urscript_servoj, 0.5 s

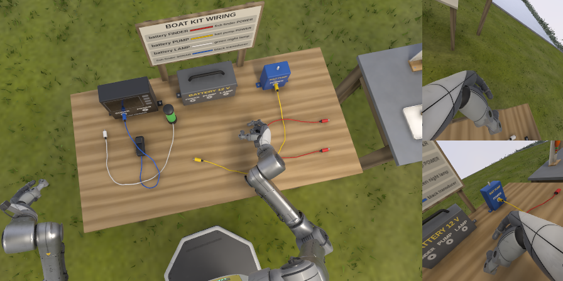R joints -1 27 -12 122 0 -67 111, 594 -327 78, 63 51 -59, 48 -85 -22, 16, tips 16 28 122, 17 74 124, 7 47 80, -11 44 72. L joints 13 38 6 130 26 -97 126, 605 418 238, 72 -49 -50, -22 -84 50, 16, tips 16 -28 122, 18 -73 124, 7 -47 80, -11 -43 72. Torso joints 797. Base. Camera 288 -77 1257, 25 -9 -97, -33 -94 0
servoj([-0.0128, 0.4720, -0.2170, 2.1329, -0.0032, -1.1710, 1.9333]) # right
rq_move(216) # right
set_thumb([0.016, 0.028, 0.122]) # right
set_index([0.017, 0.074, 0.124]) # right
set_middle([0.007, 0.047, 0.080]) # right
set_ring([-0.011, 0.044, 0.072]) # right
servoj([0.2319, 0.6572, 0.1064, 2.2683, 0.4587, -1.6866, 2.2014]) # left
rq_move(216) # left
set_thumb([0.016, -0.028, 0.122]) # left
set_index([0.018, -0.073, 0.124]) # left
set_middle([0.007, -0.047, 0.080]) # left
set_ring([-0.011, -0.043, 0.072]) # left
set_torso([0.797])
set_base([0.000, 0.000, 0.0000])

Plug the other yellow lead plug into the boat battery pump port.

servoj([-0.0768, 0.5248, -0.4402, 2.2831, -0.0528, -1.0860, 1.7496]) # right
set_index([0.018, 0.074, 0.123]) # right
set_ring([-0.011, 0.044, 0.071]) # right
servoj([0.2326, 0.6572, 0.1057, 2.2672, 0.4584, -1.6868, 2.2014]) # left
set_thumb([0.016, -0.029, 0.122]) # left
set_index([0.017, -0.073, 0.124]) # left
set_middle([0.006, -0.047, 0.080]) # left
set_ring([-0.011, -0.043, 0.071]) # left
set_base([0.000, 0.000, 0.0006])
